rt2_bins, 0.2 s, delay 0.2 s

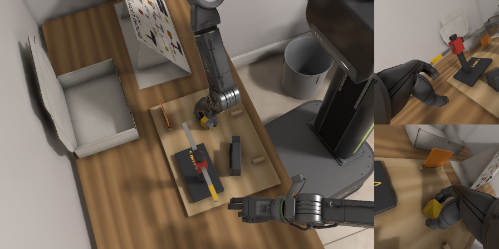R 469 -110 36, -7 19 -98, 35 -92 -20, 44, tips 13 11 105, 20 67 106, 6 68 106, -9 34 52, -18 33 46. L 542 214 148, 15 -36 -92, -84 45 -31, 52, tips 13 -7 104, 20 -71 105, 5 -72 105, -9 -34 55, -18 -33 50. Base. Camera 769 477 1289, -17 -43 -89, -87 49 -7

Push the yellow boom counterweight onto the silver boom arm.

0 129 118 156 122 121 151 92 128 128 128 128 128 128 128 128 128 128 128 129 128 128 128 116 92 126 139 123 113 92 128 128 128 128 128 128 128 128 128 128 128 128 128 128 128 128 128 128
